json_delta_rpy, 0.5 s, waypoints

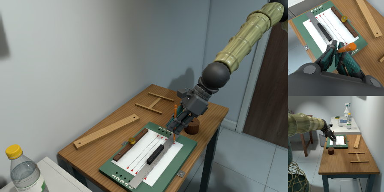R 613 135 871, 34 49 -80, 70 -70 -14, 6. Base. Camera 308 639 1375, 56 -63 -53, -77 -64 -4

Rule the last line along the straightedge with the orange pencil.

{"arm": {"position": {"x": -5.3, "y": -10.1, "z": 22.2}, "rotation": {"roll": -0.4, "pitch": -0.1, "yaw": -0.1}, "grip": 0.00}, "base": {"forward": -0.1, "left": 0.0, "turn_left": 0.0}}
